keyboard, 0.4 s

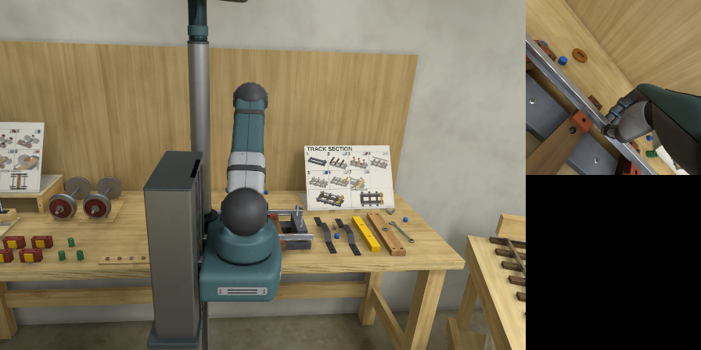R -36 700 1380, 10 99 4, -14 -3 99, 8, tips 16 35 125, 21 58 125, 4 57 126. Base. Camera 781, 1 37 93, 100 -4 0

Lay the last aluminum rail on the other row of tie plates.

> z18 thumb -1 -16 2 index 0 13 1 middle 0 14 2
